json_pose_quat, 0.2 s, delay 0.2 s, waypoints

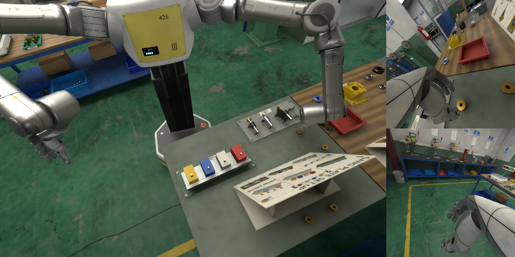R 541 -400 338, 35 -13 -93, -49 -87 -7, 51, tips 13 17 134, 26 84 135, 7 84 136, -11 43 71. L 462 612 58, 0 0 -100, 71 -71 1, 40, tips 14 -23 134, 25 -79 135, 7 -79 135, -11 -44 72. Base. Camera 886 43 880, -55 3 -84, 18 98 -9
{"right": {"position": [0.541, -0.400, 0.338], "rotation": [0.016, 0.949, -0.253, 0.190], "gripper": 0.051, "thumb": [0.013, 0.017, 0.134], "index": [0.026, 0.084, 0.135], "middle": [0.007, 0.084, 0.136], "ring": [-0.011, 0.043, 0.071]}, "left": {"position": [0.462, 0.612, 0.058], "rotation": [0.003, 0.924, 0.382, 0.001], "gripper": 0.040, "thumb": [0.014, -0.023, 0.134], "index": [0.025, -0.079, 0.135], "middle": [0.007, -0.079, 0.135], "ring": [-0.011, -0.044, 0.072]}, "base": [0.000, 0.000, 0.000]}

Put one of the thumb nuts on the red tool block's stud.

{"right": {"rotation": [0.014, 0.949, -0.251, 0.189], "thumb": [0.013, 0.018, 0.134], "index": [0.026, 0.085, 0.135], "ring": [-0.011, 0.044, 0.071]}, "left": {"position": [0.466, 0.610, 0.021], "rotation": [0.002, 0.925, 0.380, 0.002], "gripper": 0.037, "thumb": [0.014, -0.025, 0.134], "index": [0.026, -0.079, 0.135], "middle": [0.007, -0.078, 0.135]}}
